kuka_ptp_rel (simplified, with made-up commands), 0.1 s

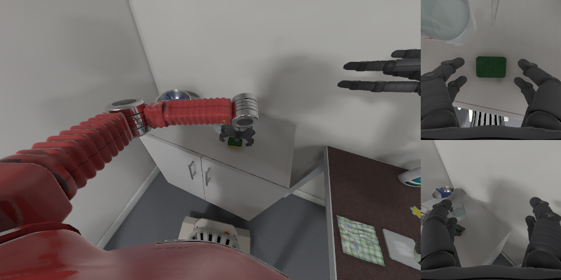R joints 35 41 16 134 69 -86 95, 507 -284 383, 80 49 -35, 53 -85 3, 126, tips 18 -74 147, 18 74 147, -18 74 147, -18 -74 147. L joints 72 14 -81 101 -131 94 -10, 515 -20 56, 34 -1 -94, -2 -100 0, 90, tips 19 53 147, 18 -53 147, -18 -53 147, -18 53 147. Torso joints 375. Camera 119 15 535, 60 12 -79, 19 -98 0

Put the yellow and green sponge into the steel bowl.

L: PTP_REL {A1 -0.45, A2 -0.06, A3 -0.45, A4 -0.74, A5 -0.54, A6 -0.85, A7 -0.22}
L: GRIP(74.8)
L: SET_thumb({thumb_x 0.0, thumb_y -3.4, thumb_z 0.0})
L: SET_index({index_x 0.0, index_y 4.0, index_z 0.0})
L: SET_middle({middle_x 0.0, middle_y 3.0, middle_z 0.0})
L: SET_ring({ring_x 0.0, ring_y -3.0, ring_z 0.0})
